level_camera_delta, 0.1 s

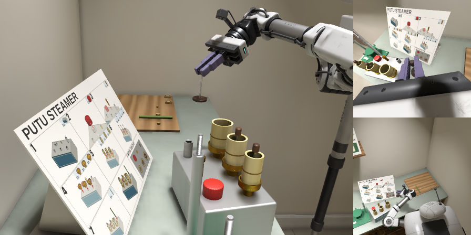R 78 189 826, -69 53 -50, -59 0 81, 11. Camera 473, 2 37 93, 100 -6 0

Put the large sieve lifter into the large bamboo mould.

R536488459500492500489
